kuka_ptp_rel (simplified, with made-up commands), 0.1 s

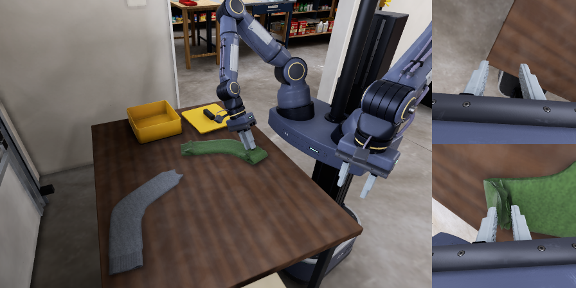R joints 25 38 28 120 -10 31 -1, 367 -92 44, -8 53 -84, 13 -83 -54, 20. L joints -4 13 -15 102 -18 62 7, 417 320 183, 0 0 -100, 17 -99 0, 44. Torso joints 449. Base. Camera 950 507 631, -47 -67 -57, -81 58 -1

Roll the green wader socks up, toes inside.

R: PTP_REL {A1 -5.69, A2 -2.57, A3 -3.10, A4 0.02, A5 -2.28, A6 1.73, A7 5.19}
R: GRIP(30.9)
